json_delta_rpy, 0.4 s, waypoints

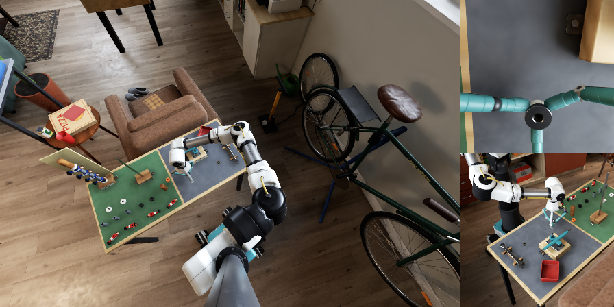R 495 -60 16, 0 0 -100, -55 -84 0, 20, tips 0 -16 166, 14 8 167, -15 8 167. Camera 37 -45 1166, 33 -26 -91, -63 -78 0

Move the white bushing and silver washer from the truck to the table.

{"arm": {"position": {"x": -3.0, "y": 3.9, "z": -34.1}, "rotation": {"roll": 0.0, "pitch": 0.0, "yaw": -3.6}, "grip": 0.04, "thumb": {"thumb_x": 0.0, "thumb_y": 4.1, "thumb_z": -1.5}, "index": {"index_x": -6.6, "index_y": -3.0, "index_z": -3.7}, "middle": {"middle_x": 8.0, "middle_y": -4.0, "middle_z": -5.0}}}
